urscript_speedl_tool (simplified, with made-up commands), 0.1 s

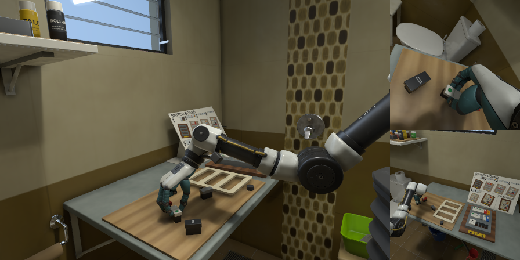R -72 352 626, -4 100 -2, -89 -5 -45, 18, tips 15 31 124, 23 64 125, 6 64 124, -10 40 58, -21 40 53. Base. Camera 393, -1 18 98, 100 4 0

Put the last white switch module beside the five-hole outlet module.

speedl(in_tool([0.004, -0.002, -0.010, 0.00, 0.00, 0.00]), a=5)
rq_move(247)
set_thumb([0.000, 0.000, 0.000])
set_index([0.000, 0.000, 0.000])
set_middle([0.000, 0.000, 0.000])
set_ring([0.000, 0.000, 0.000])
set_little([0.000, 0.000, 0.000])
set_base([0.000, 0.000, 0.00])
